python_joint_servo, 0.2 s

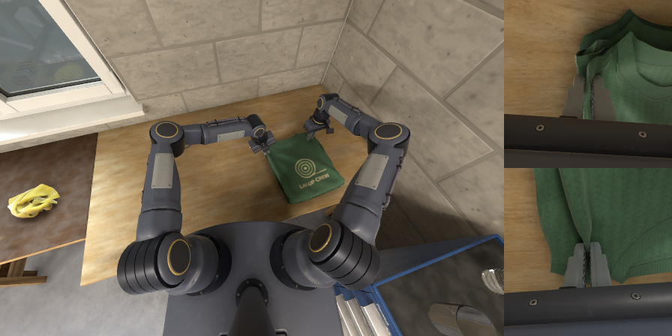R joints 33 74 44 52 -64 71 -10, 618 -325 828, -2 7 -100, -34 94 8, 5. L joints 7 89 54 73 -85 57 85, 545 -96 824, 10 -27 -96, 32 -90 29, 8. Torso joints 581. Base. Head -2 61. Camera 40 -4 1577, 48 -2 -88, -4 -100 0
right.servo_j([0.575, 1.298, 0.776, 0.915, -1.111, 1.237, -0.166])
right.gripper.move(0.005)
left.servo_j([0.114, 1.551, 0.936, 1.267, -1.483, 0.992, 1.479])
left.gripper.move(0.008)
torso.move(0.581)
base.move(0.000, 0.000, 0.000)
head.move(-0.042, 1.064)

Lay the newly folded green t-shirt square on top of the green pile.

right.servo_j([0.575, 1.295, 0.777, 0.907, -1.107, 1.243, -0.174])
right.gripper.move(0.006)
left.servo_j([0.109, 1.555, 0.936, 1.258, -1.480, 0.994, 1.474])
head.move(-0.044, 1.063)
